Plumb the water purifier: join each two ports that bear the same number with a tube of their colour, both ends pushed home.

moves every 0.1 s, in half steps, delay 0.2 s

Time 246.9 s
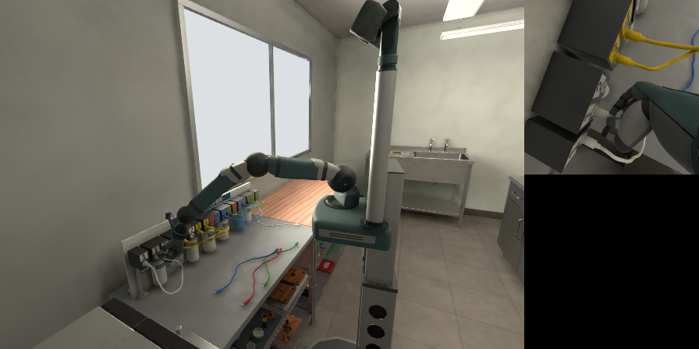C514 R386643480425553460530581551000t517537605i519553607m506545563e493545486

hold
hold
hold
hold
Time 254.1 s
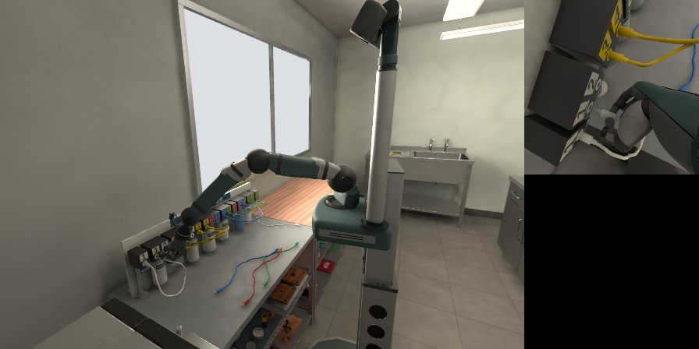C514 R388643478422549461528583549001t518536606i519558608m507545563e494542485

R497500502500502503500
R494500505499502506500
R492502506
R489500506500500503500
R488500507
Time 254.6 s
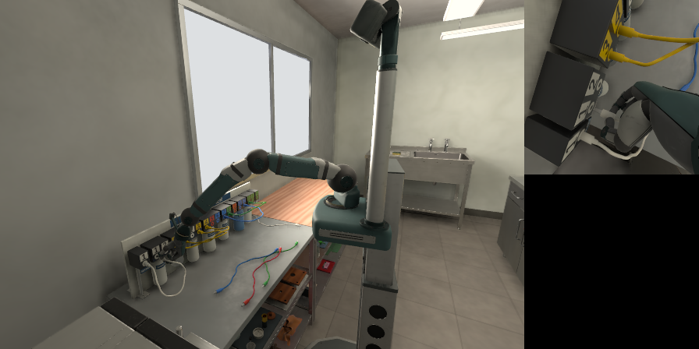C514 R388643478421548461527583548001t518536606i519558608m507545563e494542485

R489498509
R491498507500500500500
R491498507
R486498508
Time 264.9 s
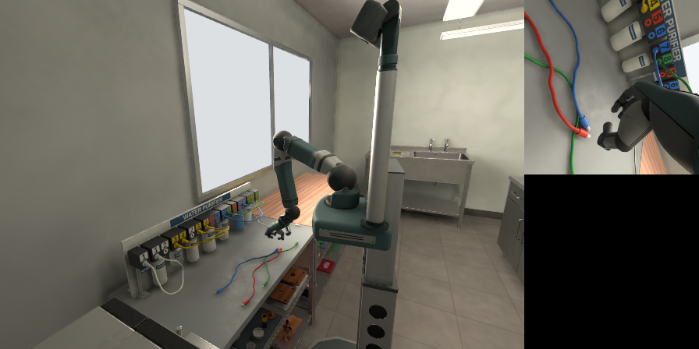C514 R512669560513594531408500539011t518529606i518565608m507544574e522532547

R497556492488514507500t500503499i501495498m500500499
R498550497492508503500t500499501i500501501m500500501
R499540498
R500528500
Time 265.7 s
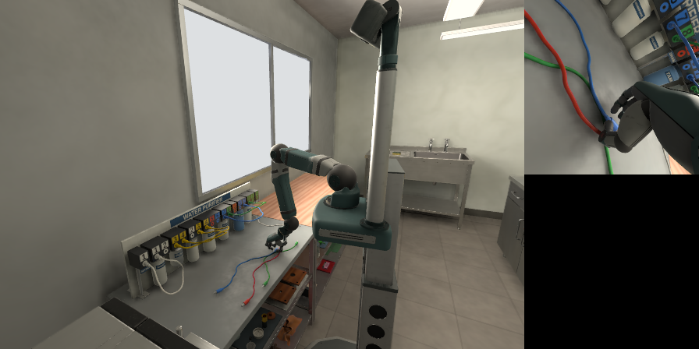C514 R510685559512597520413500550009t518530606i518564608m506544575e519547550

R489504516
R489506519
R491506517
R491506512t500500501
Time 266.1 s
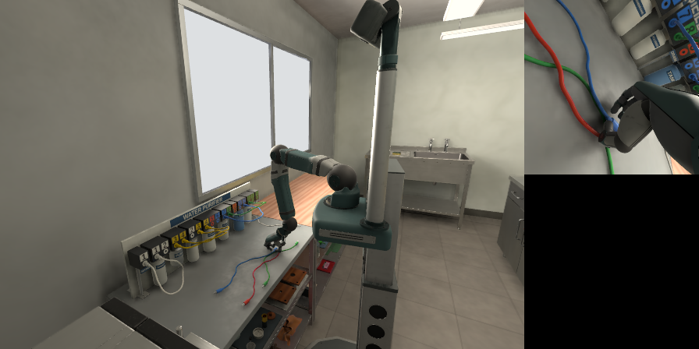C514 R509686561512597519414500550009t518530606i518564608m506544575e519547550

hold
hold
hold
hold
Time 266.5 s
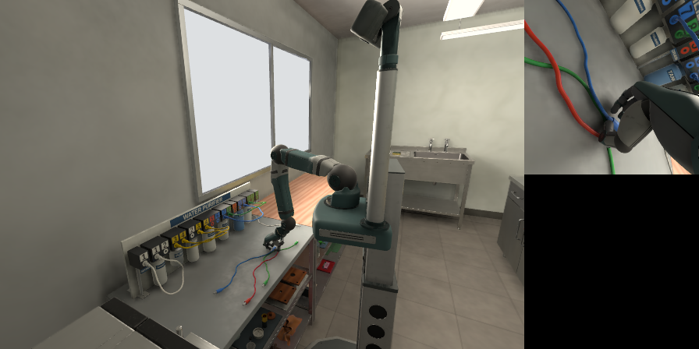C514 R508686563512597519414501550009t517530606i518564608m506544575e520547550

R501502504497506502500
R503500508494512505500t500499502
R507500512492518506500
R508500514492518506500
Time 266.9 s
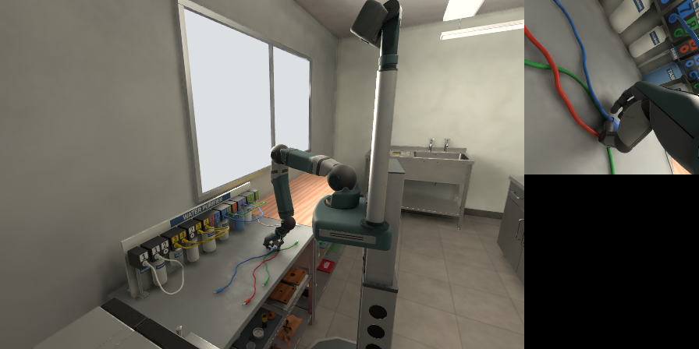C514 R508686563511598517416501554009t518530606i518564608m506544575e520546551

R504504515492516506500
R497508510492514506500
R495508506
R496508505500504503500t500500501
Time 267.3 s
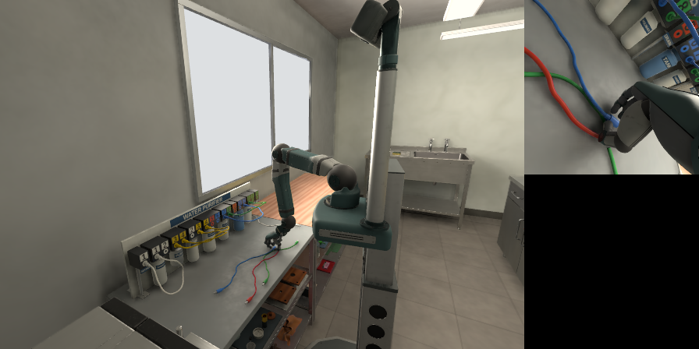C514 R508686565509599510422501563009t518529606i518564608m506544575e522546552

hold
R500506503
R500506503500500500500
Rt500500501
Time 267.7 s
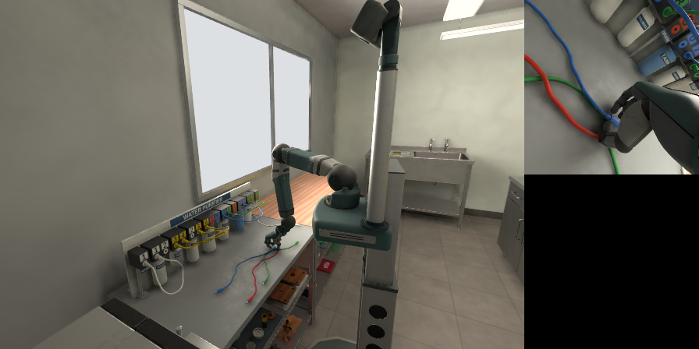C514 R508686565508599509423500564009t517529606i518564608m506544575e522546552

R503508500t500505499i500496499m500500499
R506508501t500500501i500498500
R504508502503496498500t501507498i501494498m500500498
R501506502506492495500t501512496i502489495m500500497
R500506503511482494500t501515494i502487493m500500497
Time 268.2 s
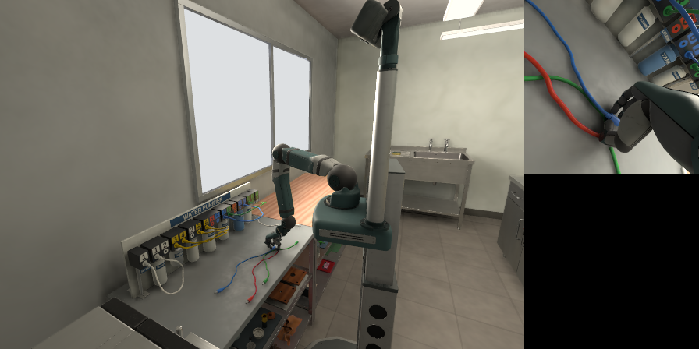C514 R509687565508599509423501564006t518531605i518562607m507544574e522546553

R495504504515476491500t499499501i499503502m500500502
R494504505517472489500t499497502i499504502m500500502
R494504505519472488500t499496503i499504502
R495504506520472490500m500500501
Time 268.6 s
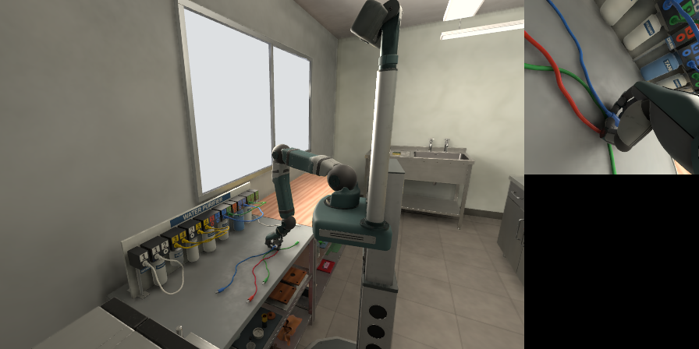C514 R509687566512598518416500554003t518534604i518560607m507544573e521547552

R495504506523472490500t499497504
R493506508524472492500i500499500
R492506506524474492500
R494506505525476493500t499497504
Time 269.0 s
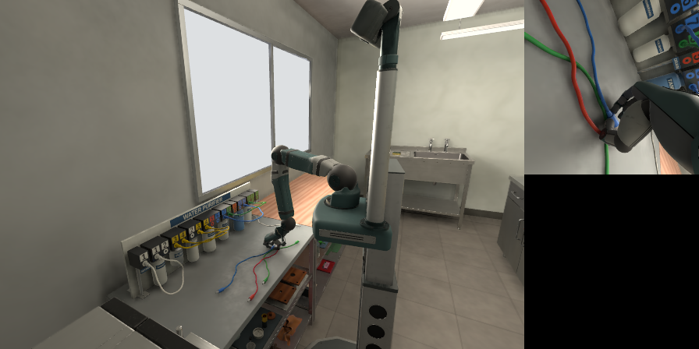C514 R508686567514594532408501539006t518533605i518563608m507544574e520548552

R495506504524478494500
R497506502516484495500t500498504
hold
R500508503
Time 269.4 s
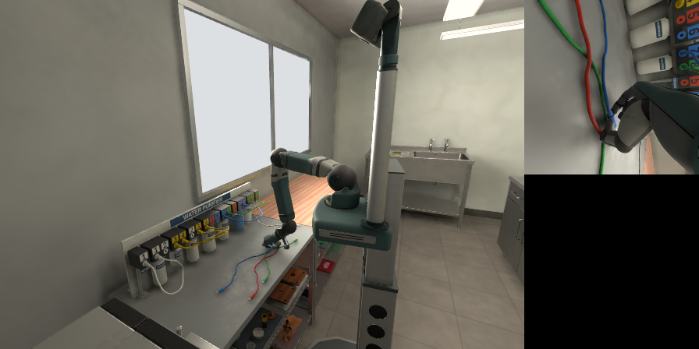C514 R507686569512585551402500521006t517532606i518562608m507543574e519552551

R500508503501500502500
Rt501497504
Ri500499499
hold
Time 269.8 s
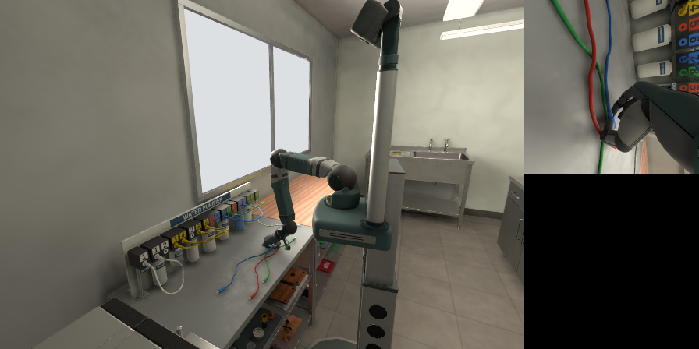C514 R507686569511584552402500520005t517533606i518562608m507543574e519552551

hold
hold
Rt502496504
hold
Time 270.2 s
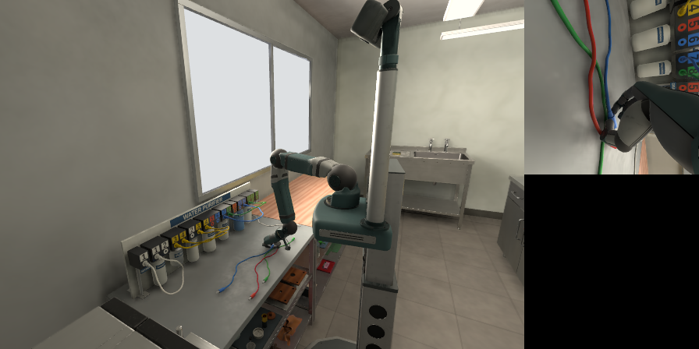C514 R507686569511584552402500520005t517533606i518562608m507543574e519552551

Rt502496503
Rt502494503i500502500
R498506501t502493503
R498502501i500502500
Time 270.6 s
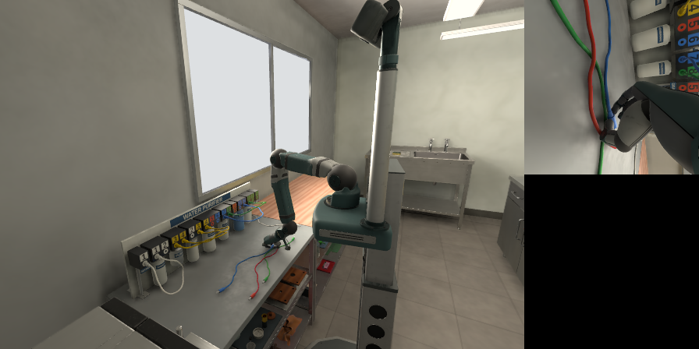C514 R507686569511584552402500520005t517532606i518562608m507543574e519552551

R501500504t502494504
R505502509500502500500
R505504509
R504506505t500496502
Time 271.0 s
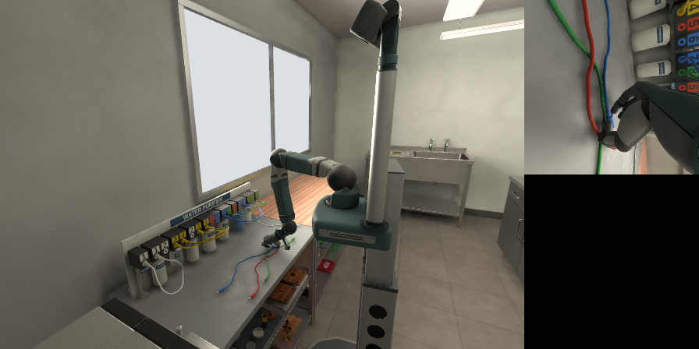C514 R506685570511584552402500520009t518529607i518564608m507544574e519552551

R501508502
R501508502500500500500t499496502
hold
hold
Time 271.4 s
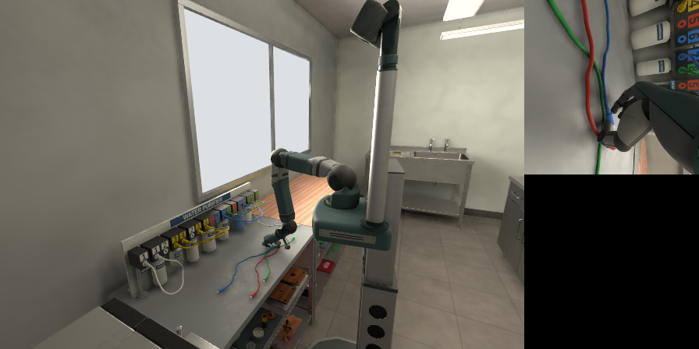C514 R507685571512584552402501521010t519529607i518564608m507544574e520552552

hold
Rt499498502i500498500
Rt499503500i500495500
Rt500504500
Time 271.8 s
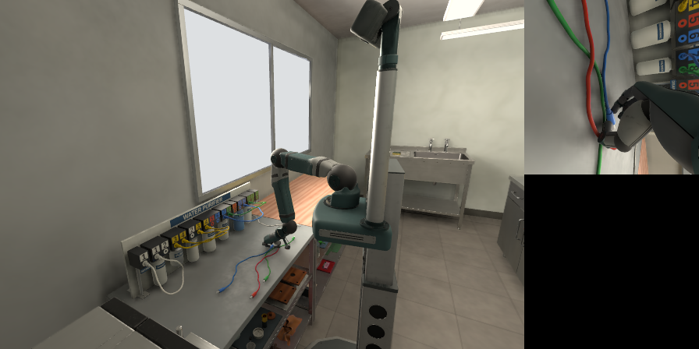C514 R507685571512585552402501521010t518529607i518564608m507544574e520552552

Rt500504500i500500499
Rt501500500i500499499
Rt501506498i501493497m500500498
Rt502513494i503485493m500500497
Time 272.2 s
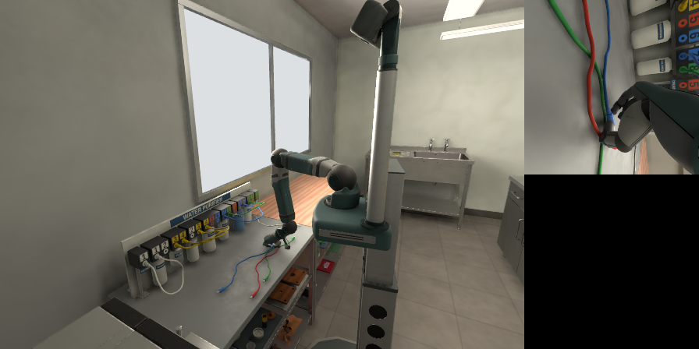C514 R507686571512585552402501521007t517531606i518562608m507544574e520552552

Rt503521489i504481488m500500497
Rt503521489i504482489m500500497
Rm500500497
Ri504481488m500500497
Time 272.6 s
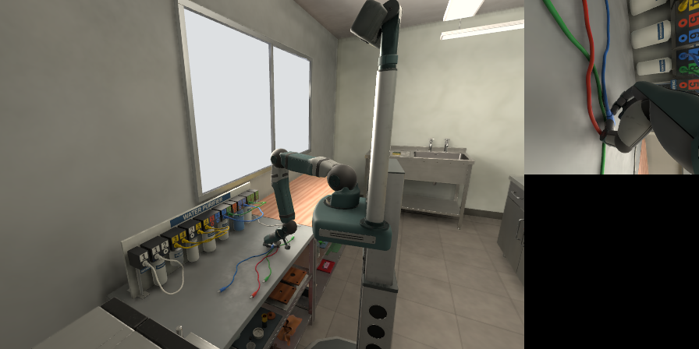C514 R507686571512584552402501521003t517532606i519558607m507544571e520552552

Rt503521487m500500497
R500506500i504480487m500500497
hold
Rt504521487m500500497
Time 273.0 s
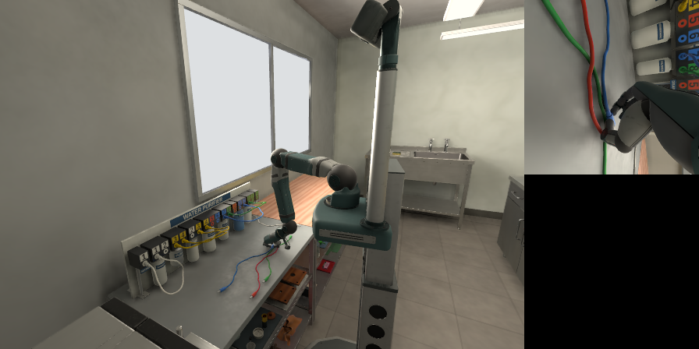C514 R507686571512585552402501521003t517533606i518558607m507544568e520552552

R500506500
hold
R500498500t504521487i504479486m500501498
R500486500
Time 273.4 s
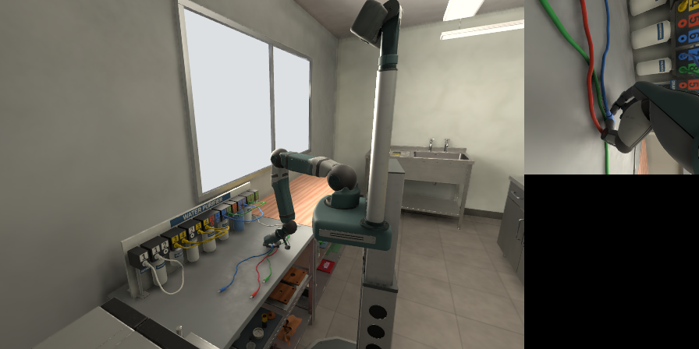C514 R507686571512584552402500521002t516534606i519558608m507544564e520552552

R500470503
R498454507t503522486
R499460508500502500500
R499480506
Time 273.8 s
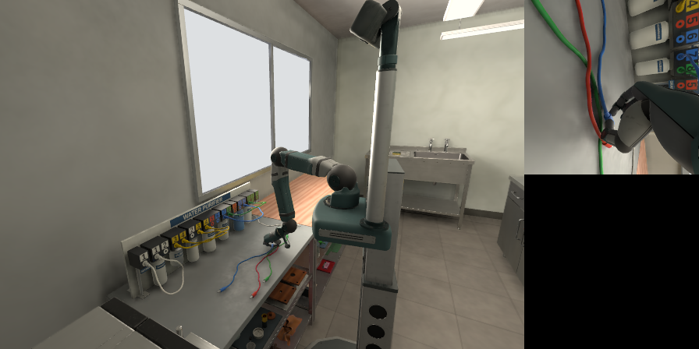C514 R507682571512584552402501521002t517534607i519557608m507545563e520546551

hold
hold
R485508509500498500500
R469516516
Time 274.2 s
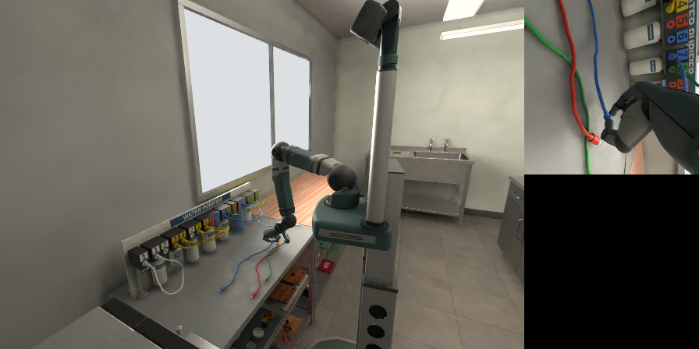C514 R507678572512585552402501522002t517534607i519557608m507545563e521543551

R466524519
R471528515498498501500
R481526507
R490522503
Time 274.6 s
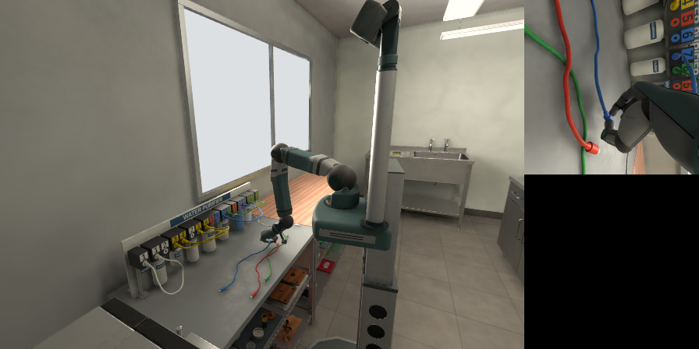C514 R502681575511585552402501521002t517534607i519557608m507545563e520547551

R496514501
hold
hold
hold
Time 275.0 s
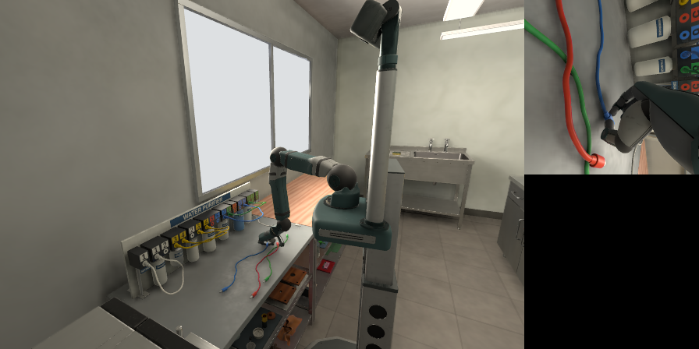C514 R500685576511585552402500520002t517534607i519557608m507545563e519550551

hold
hold
Rt503518489i503484490
Rt501506497i501494497
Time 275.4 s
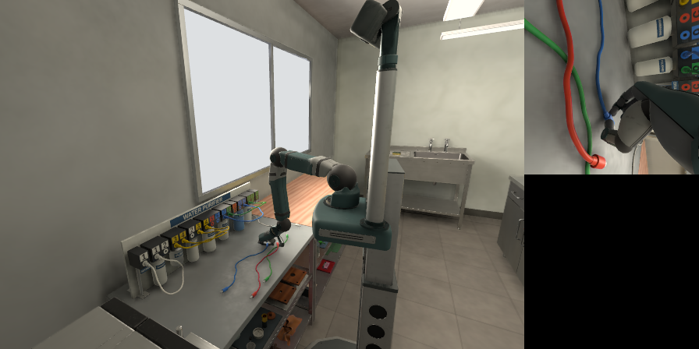C514 R500685576511585552402500520002t517534607i519557608m507545563e519550551

Rt500499500i500501500
Rt500496500i499503500
Rt500494500i499506500
Ri499507500m500499505
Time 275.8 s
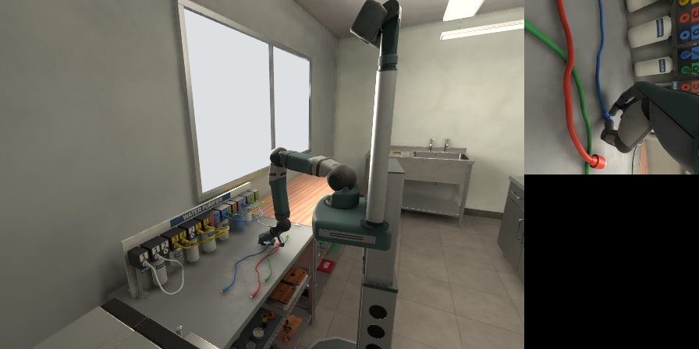C514 R500685576511585552402500520003t517533607i519557608m507545563e519550551

Rt501499500i500504500m500498507
Rt501502499m500499509
hold
Rm499501504
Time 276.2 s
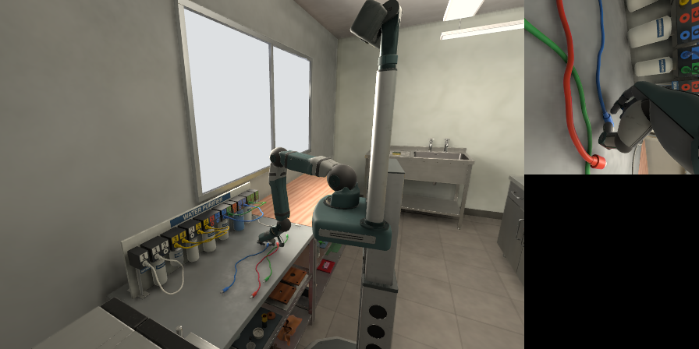C514 R500685576511585552402500520010t517528607i518564608m507543568e519550551

Rm499500503
R500502500
R500504500m500500501
R500508500
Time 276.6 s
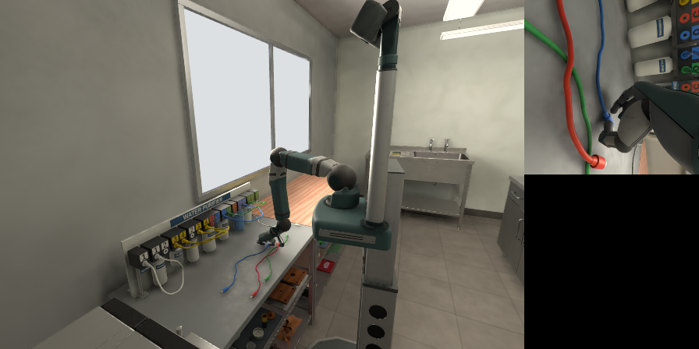C514 R500685576511585552402500520008t517530606i518564608m506543574e519550551

R500510500
hold
Ri499500500
hold
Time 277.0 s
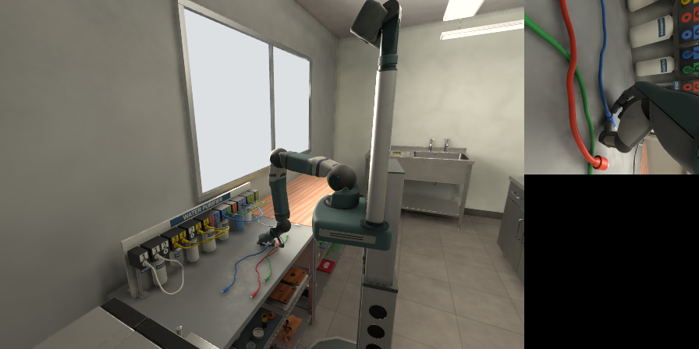C514 R499686576511585552402500520008t517530606i518563607m506543574e519552551

hold
Rt500505500i500495500
hold
hold
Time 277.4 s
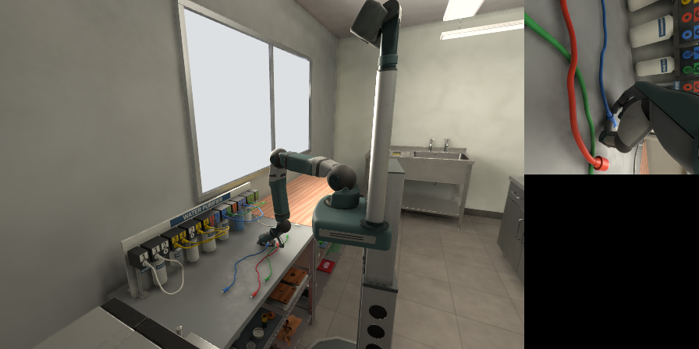C514 R499687576511585552402500520007t517531606i518563607m506543574e519552551

Rt501500500
Rt501505497i501493497m500500499
Rt502513492i503486492m500500497
Rt502519488i504482488
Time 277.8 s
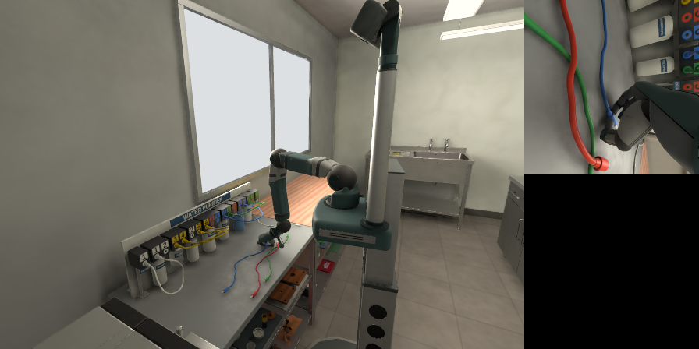C514 R499687576511585552402500520002t518534606i518559607m506543574e519552551

Rm500500497
R502504499t502520488i503481488m500500497
Rm500500497
Ri504481488m500500497
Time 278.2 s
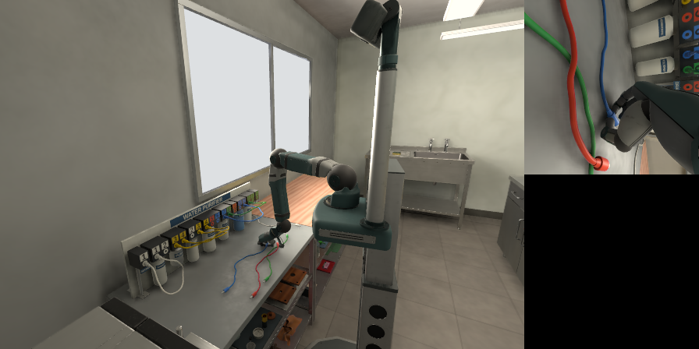C514 R499687576511585552402500520000t518536605i519559607m506543570e519552551

Rt503518490m500500497
hold
Rm500500497
R503494500
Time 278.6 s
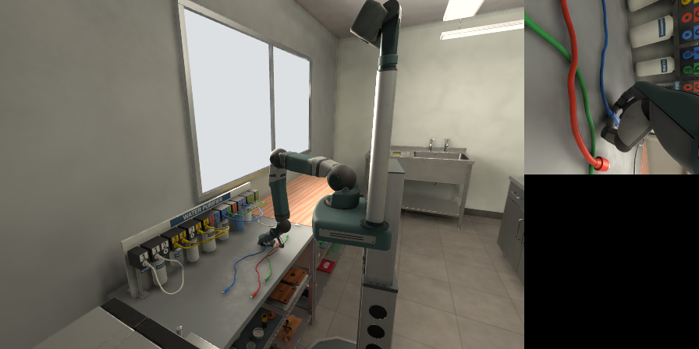C514 R499687576511585552402500520000t518536605i518559607m506543566e519552551

R503480500
R509460495503500500500t502516491i504482489m500501498
R522446486504500502500t501513494i503486492
R542436475508502504500t501508496i502489494m500501498
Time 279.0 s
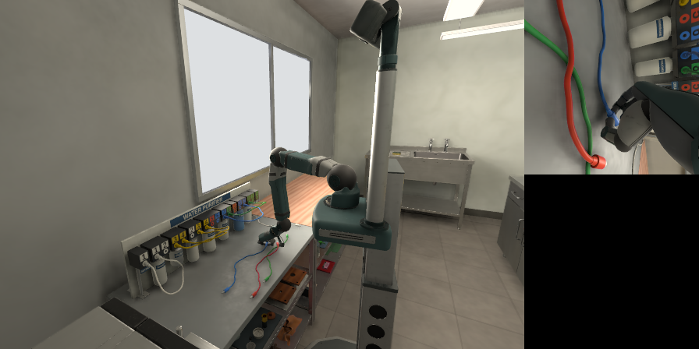C514 R500684576511585552402500520000t518536605i518558607m506543564e519550550

R557428466513502507500i502490494m500501498
R558418473517502509500t501510495i503488493m500501499
R542406493521504511500t501513493i503486491
R522398516521504511500t501515492i502484490m500500501
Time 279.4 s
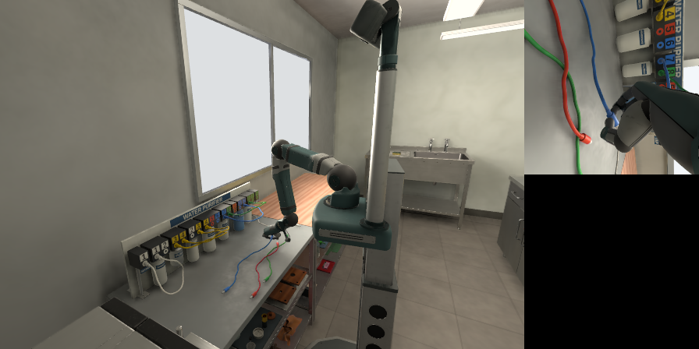C514 R510668570507581558402494521002t518535606i520558608m506545562e522538550

R509396531520502510500t503517490i500483488
R495398542516502505500t503519489i502481487
R480404549514500502500t504519489
R466418551511494494500
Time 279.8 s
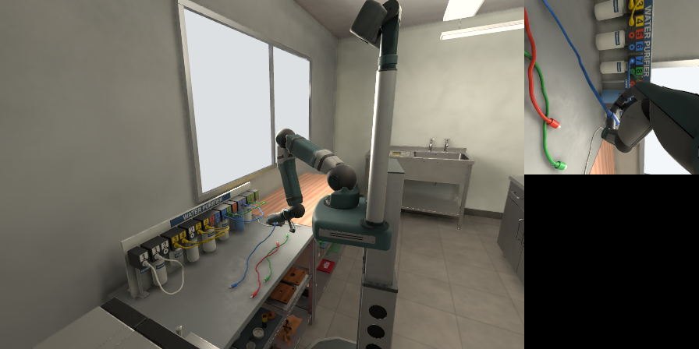C514 R512647575504573569404485521001t517535605i519558607m506545562e529523548

R458436550509488483500
R457456543508482474500
R461470535507480469500
R465480527506478468500
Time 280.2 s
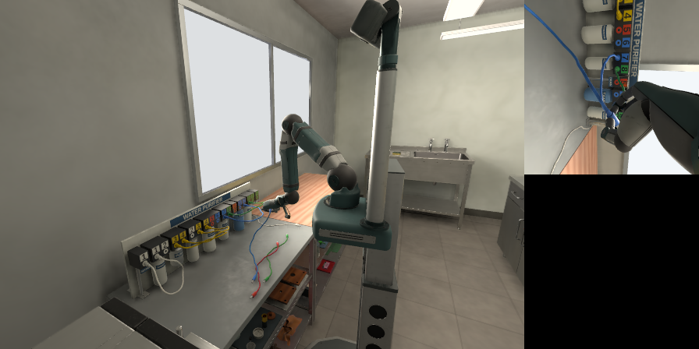C514 R504633585505567574401493513001t517535605i519558608m506545563e535508540

R467486523506478468500
R470490520504478469500
R472494519505478471500
R472496519505476471500t503515492i503484489
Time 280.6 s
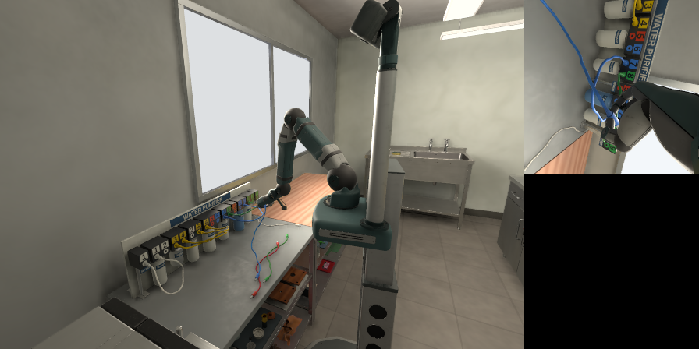C514 R498630591509563577401516498001t518535605i519558608m506545563e536504536

R473496518504476469500t502513494i502487493m500500499
R473498518502476470500t501509496i501490495
R475500520502476470500
R475504520504476472500
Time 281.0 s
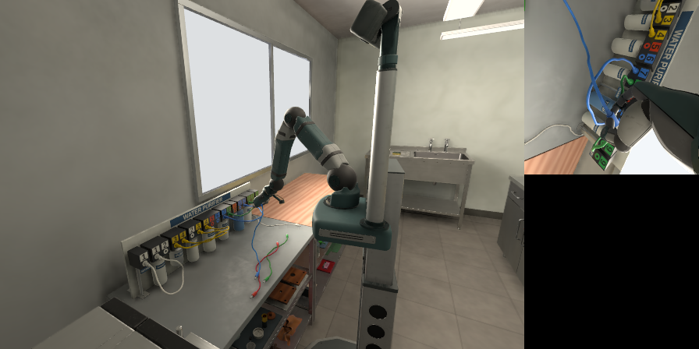C514 R492629595508558581409536483001t518535606i518558608m506545562e536503534

R476506518502474473500m500500501
R476508518501474472500t501512494i502488493
R476510518501474472500t501510495i502490494
R475512520500472474500t501511495i502489494
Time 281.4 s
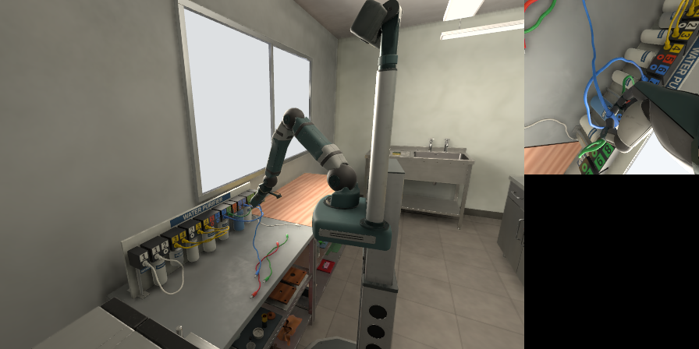C514 R487630599504556583422554468002t518535606i518558608m506545562e534505535

R475516520500472474500
R476518521499472476500
R474520522499472476500t501513493i503487492
R470522526499472476500t501515492i503485491
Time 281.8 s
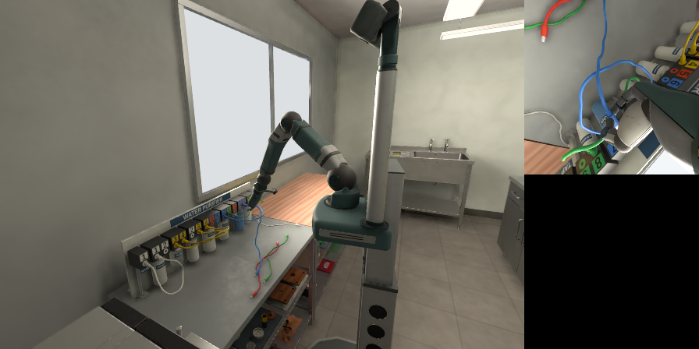C514 R482633603498555583441567454002t518535606i518558608m506545563e531509538

R465528530496470475500t501513493i503487492
R460530533496474478500t502515492i503485491
R454532538496480485500t502517490i503483489
R455528537498488491500t502519489i504482488
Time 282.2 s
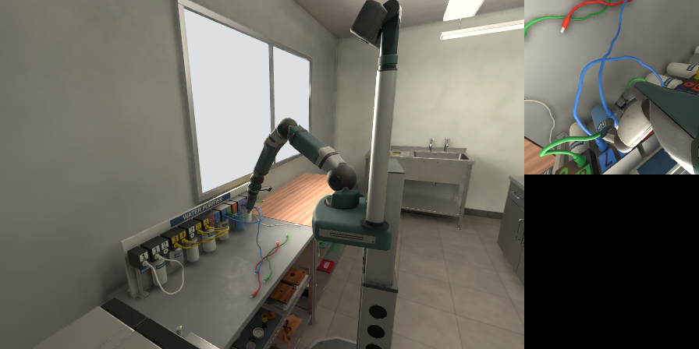C514 R475638608491558581464574443001t518535606i518558608m506545563e526518542

R465522527t503521487i504480486
R479512516
R491504505500500500500t502517490i503483489
Rt502513493i503487492m500501498
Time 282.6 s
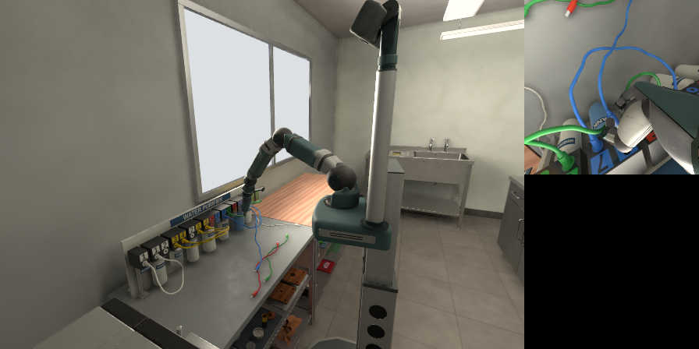C514 R468643614489560580470574440001t518536605i518558608m506545563e523527545

R500500500t501509496i502490495
Rm500500499
Rm500499501
hold
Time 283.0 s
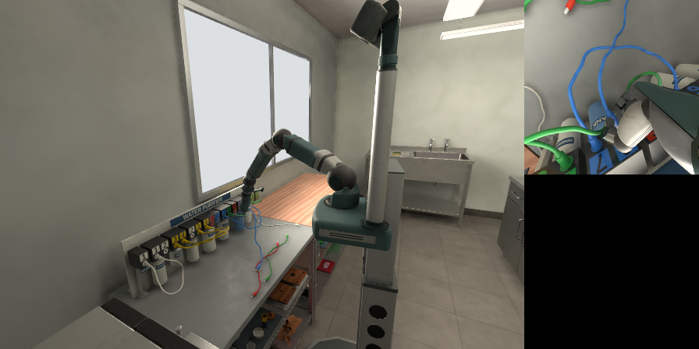C514 R467643614489560580470574440002t518535606i519558608m506546561e522528545

hold
hold
R498500501499502498500
R497500502493506498500
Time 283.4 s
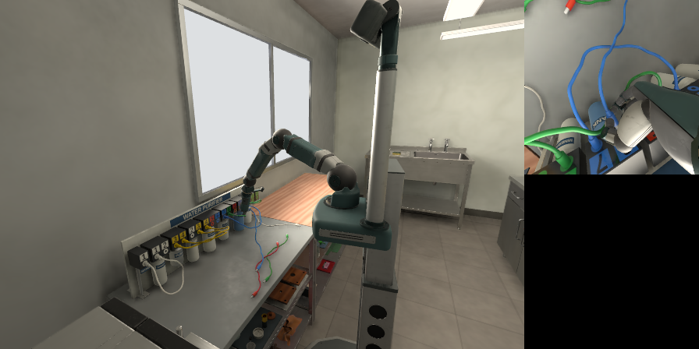C514 R467643614489560580470574440002t518535606i519558608m506545562e522528545

R495498504490510497500
R494498505489512496500
R492500506489510496500
R489500506
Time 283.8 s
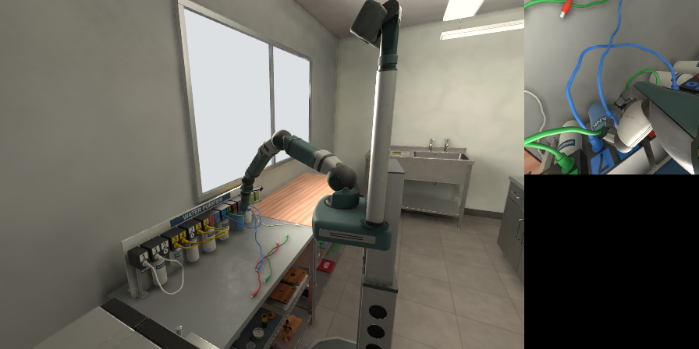C514 R467643615495564577468572438002t518535606i519558608m506545562e522530545

R489500506
R489500506
R491500507
R489500509
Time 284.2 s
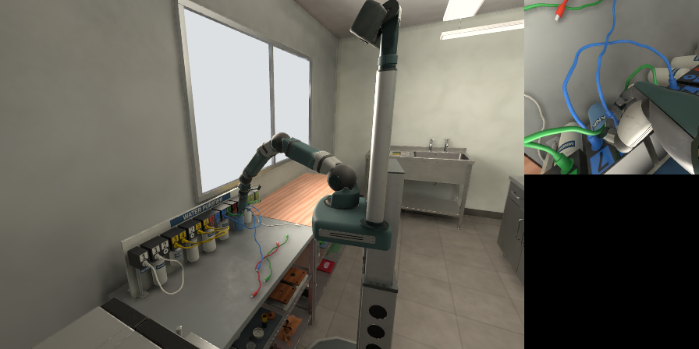C514 R465643616498566575467570437002t518535606i519558608m506545562e521532546

R489500509t501511495i501489494
R486498508t501513494i501487493
R485498509t501515492i502485491
R486500511t502517490i502483489
